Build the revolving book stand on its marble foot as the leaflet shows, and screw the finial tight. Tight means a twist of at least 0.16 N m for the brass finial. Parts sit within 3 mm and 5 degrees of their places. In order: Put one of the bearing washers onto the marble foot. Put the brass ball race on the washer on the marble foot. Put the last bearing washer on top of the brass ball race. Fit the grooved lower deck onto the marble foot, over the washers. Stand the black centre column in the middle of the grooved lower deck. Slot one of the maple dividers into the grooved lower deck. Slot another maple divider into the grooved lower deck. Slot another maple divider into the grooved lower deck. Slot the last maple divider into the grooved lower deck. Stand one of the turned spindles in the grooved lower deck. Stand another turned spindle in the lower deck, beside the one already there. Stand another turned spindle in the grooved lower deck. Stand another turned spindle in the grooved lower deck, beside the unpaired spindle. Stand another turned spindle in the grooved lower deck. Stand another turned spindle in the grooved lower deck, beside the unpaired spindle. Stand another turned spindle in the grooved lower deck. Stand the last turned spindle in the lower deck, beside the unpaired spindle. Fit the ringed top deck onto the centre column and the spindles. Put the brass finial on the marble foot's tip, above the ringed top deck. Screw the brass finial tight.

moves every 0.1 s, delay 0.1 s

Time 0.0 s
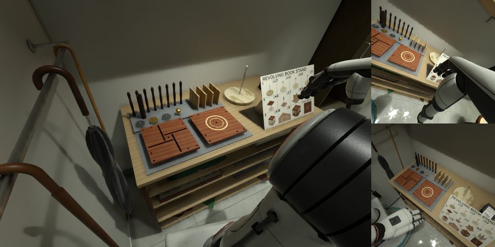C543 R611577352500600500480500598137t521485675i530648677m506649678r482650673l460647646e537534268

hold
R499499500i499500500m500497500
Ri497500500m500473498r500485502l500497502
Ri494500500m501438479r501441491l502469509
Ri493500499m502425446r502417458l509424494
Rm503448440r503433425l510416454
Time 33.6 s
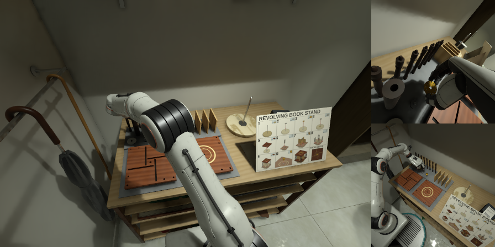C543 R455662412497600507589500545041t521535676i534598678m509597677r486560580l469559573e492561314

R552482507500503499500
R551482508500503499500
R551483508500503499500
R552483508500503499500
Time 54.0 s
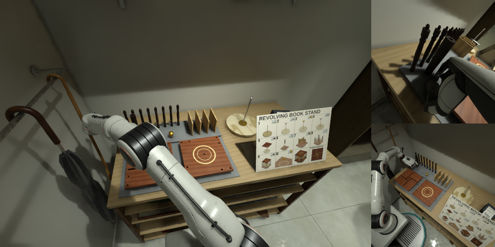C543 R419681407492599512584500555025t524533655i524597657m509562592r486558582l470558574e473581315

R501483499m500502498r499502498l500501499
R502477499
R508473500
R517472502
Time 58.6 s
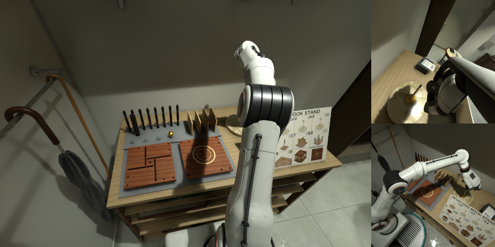C543 R598622437499599514600500502026t524533655i524597657m509564589r486560580l469559572e545555321

R499498499
hold
hold
hold
hold
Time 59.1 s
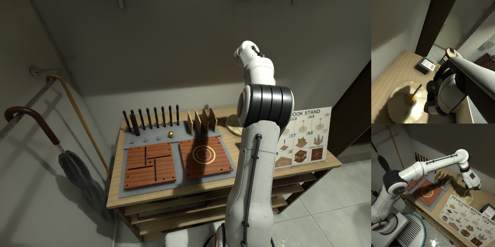C543 R597622437499599514600500502026t524533655i524597657m509564589r486560580l469559572e544555321

hold
R498500508
R497502518
R497504522
R498504520
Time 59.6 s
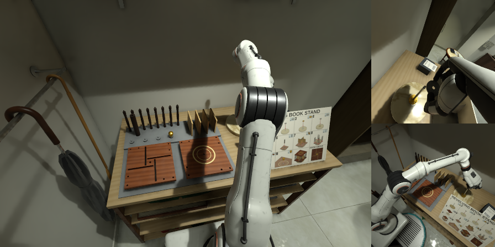C543 R597623442499599514600500502026t524533655i524597657m509564589r486560580l469559572e545558325

R498503512
R499504505
R500504500
R500505499
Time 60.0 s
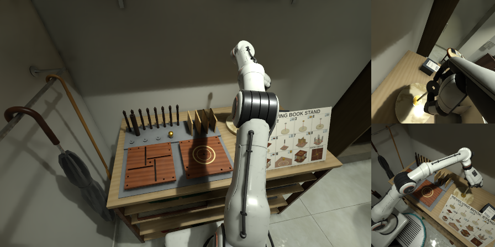C543 R596625447499599513600500502026t524533655i524597657m509564589r486560580l469559572e545564331

R500505499
R501505498
R500505498
R499504499
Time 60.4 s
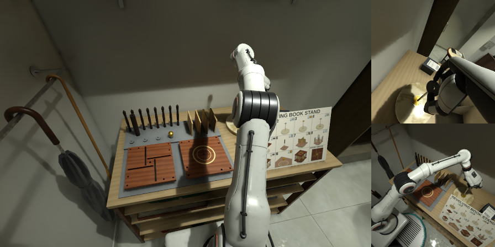C543 R597628447499599514600500502026t524533655i524597657m509564589r486560580l469559572e545564331

R499502499
hold
hold
hold
R500512498504500500500
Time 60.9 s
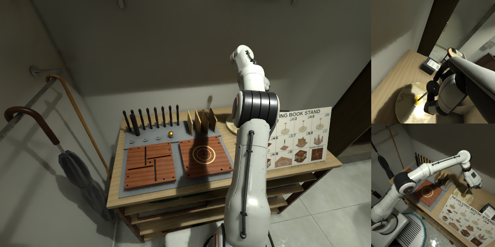C543 R596629447499599514600500502026t524533655i524597657m509564589r486560580l469559572e545564331

R500526498509500500500
R500538496514500500500
R499543496516500500500
R498546496511500500500
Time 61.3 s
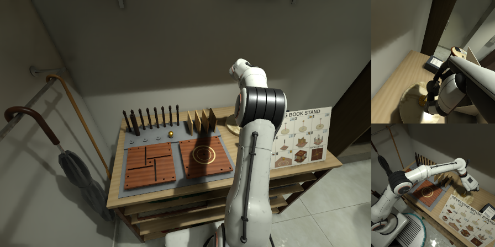C543 R597641447499596528600500502026t524533655i524597657m509564589r486560580l469559572e545559326

R498548497506500500500
R499550497
R499549498
R499543498
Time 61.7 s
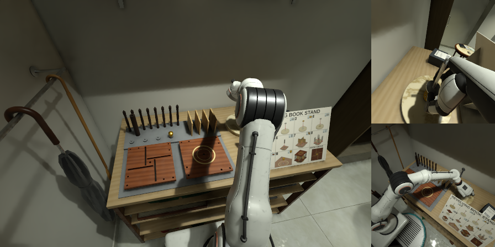C543 R597663447499593536600500503026t524534655i524597657m509564589r485560580l469559572e545560326

R499535498
R499525498
R499516498
R499507498
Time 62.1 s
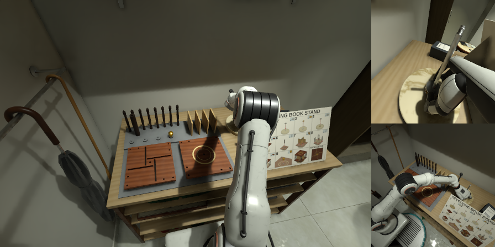C543 R597676447499593536600500503026t524534655i524598657m509564589r485560580l469559572e546565331

hold
hold
Rt499503499i500496498
R499498498t499500500i500499500
Rt500499500i500501500
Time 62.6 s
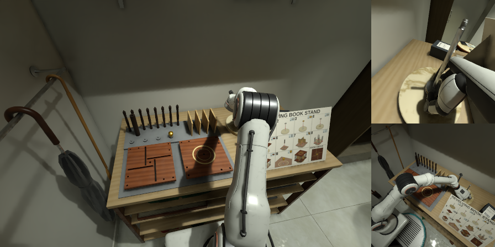C543 R597678447500593536600500502026t524534655i524598657m509564589r485560580l469559572e547566332

R499497499t500498500i500502500
Rt500497500i500503500
Rt499495505i499505503m500499504r500499502l500499502
Rt497497505i498505505m500499508r501496505l500500504
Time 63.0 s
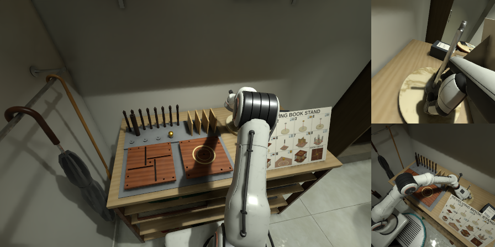C543 R596677447500593536600500502028t524533655i524600657m509564589r485560580l469559572e546566332

Rm500499508r500498508l501498505
R500498498t498500502i499500501m499500509r500499505l501497508
R500492495m499499507r500500503
R500485490t501499500m500499506r500500503l500500502
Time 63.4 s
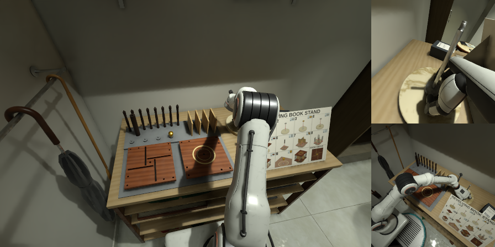C543 R596677447500593536600500502033t521529660i522605662m509563599r486557587l469557579e546566332

R500482480499499500500l501500502
R500484472498497500500m500500502r500500503l501500502
R498489475495493499500r500500503
R493493482492489499500r500500503l501499502
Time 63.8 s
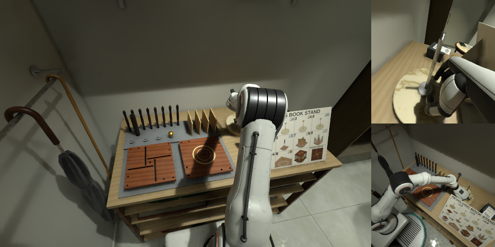C543 R596671439499594535600499505033t522529660i522604662m509562605r486557591l470556583e546558325

R485496485490486498500
R479497485490486498500
R471495483490486498500
R467494481490486498500
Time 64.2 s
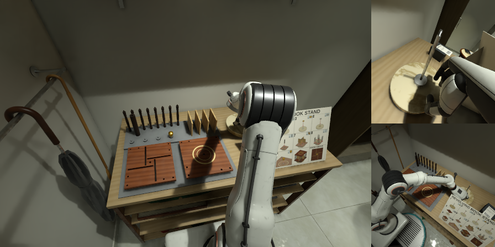C543 R591669432497598522597498523033t522528660i522604662m509562605r486557593l470555585e544553319

R464492479491486498500
R464491477491485498500
R464489477491485498500
R467489478491486498500
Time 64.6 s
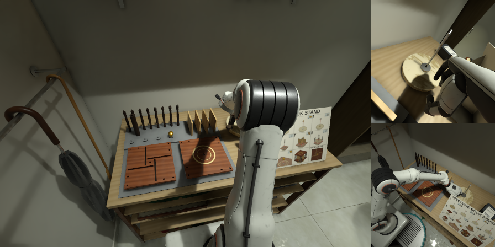C543 R576666422498600508590499544033t522528660i522604662m509562605r486557593l470555585e539547312

R469490479491485498500
R471491479491485499500
R472491480491486499500
R473491481492487499500
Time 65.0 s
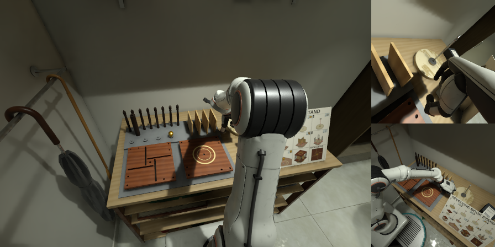C543 R562662412502600495578502563033t522528660i522604662m509562605r486557593l470555585e535543303

R477493485494489499500
R484495489495493500500
R491496495497496501500
R498498498
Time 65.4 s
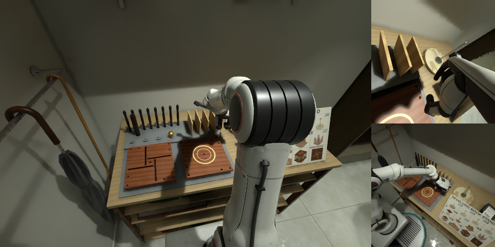C543 R553659405506599486567506574033t522528660i522604662m509562605r486557593l470555585e533540298

hold
hold
hold
hold
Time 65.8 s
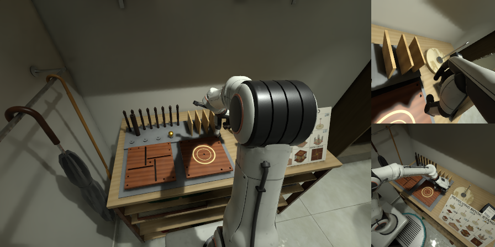C543 R552659405505599485565508575033t522528660i522604662m509562605r486557593l470555585e533540297

hold
R501500500
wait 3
Rt500499501i500502502m500500501
Rt501493507i501512510m499501516
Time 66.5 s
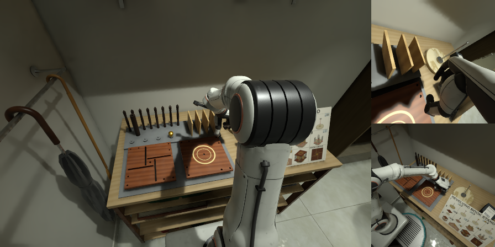C543 R552659405505599485566508575034t522528660i522604662m509562605r486557593l470555585e533540298

Rt503477515i505528516m498513544
Rt499467515i510536512m499553565
Rt497467507i509524505m501582551
Rt500480500i506508500m502559524
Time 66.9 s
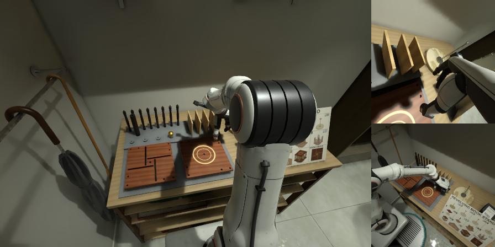C543 R552659405505599485566508575099t523498677i530641679m506596668r486557593l470555585e533540298

Rt500491498i503505499m502533502
Rm501513498
hold
hold
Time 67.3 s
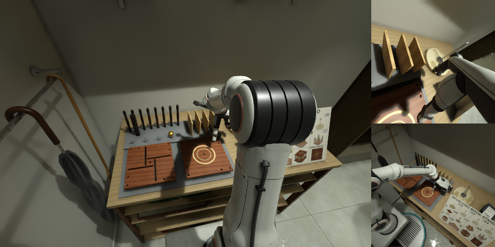C543 R552659405505599485566508575137t522484675i534647678m509648678r486557593l470555585e533540298

R493494495499495500500t499505501i500495500m500493500
R485488490499490500500t500511501i500489500m500487500
R476483486498484501500t500513501i500491500m500487501
R471481484497480502500t500513500i500495498m500487500
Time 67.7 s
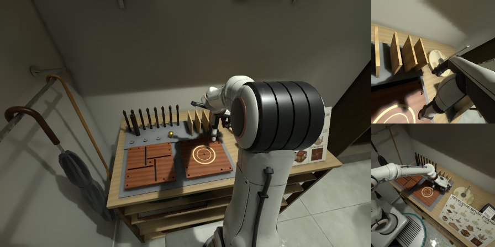C543 R548656402507599485557509582124t522493677i533636680m509639677r486557593l470555585e532539294

R469481487497477502500t500512500i500493499m500488500
R469484489496476502500t500512500i500489500m500488500
R469487491496476502500t500513500i500488500m500488500
R469488493496476503500t500512500i500488500m500488500
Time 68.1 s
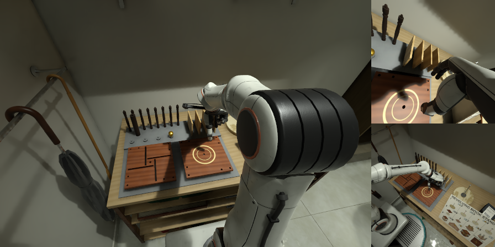C543 R534649397511598483525514596095t522509677i534626678m509623678r486557593l470555585e532536284

R470489494495477502500t500510500i500489500m500488500
R471491494496477501500t500510500i500488500m500488500
R476493495496480501500t500509500i500488500m500488500
R481494496497483502500t500509500i500488500m500489500
